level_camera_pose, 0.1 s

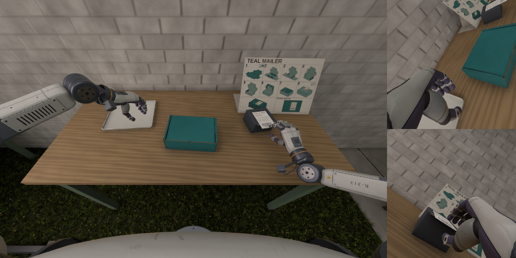R 373 505 412, -14 57 81, -9 -82 56, 30, tips 15 25 124, 21 69 126, 4 70 125, -13 69 122, -27 72 109. L -241 422 435, 5 100 6, -64 8 -76, 39, tips 14 -20 124, 21 -74 125, 4 -74 125, -13 -75 121, -27 -76 109. Base. Head 0 50. Camera 1365, 0 77 64, 100 0 0
R593626353486557581491418556030t500500500i500500500m500500500r500500500l500500500 L440605359505600506436508424039t500500500i500500500m500500500r500500500l500500500 B500500500 E500500

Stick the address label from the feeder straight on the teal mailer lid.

R593626354486557581491418556030m500499500 L440605359505600506436508424040m500499500
